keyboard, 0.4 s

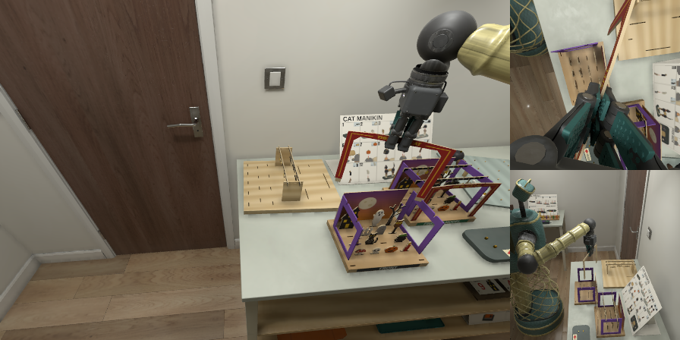R 361 298 494, 0 100 1, 38 -1 92, 1. Base. Camera 673, 0 61 79, 100 0 0

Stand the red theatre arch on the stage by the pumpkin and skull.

> d32 r2 s87 q22 j1 x1
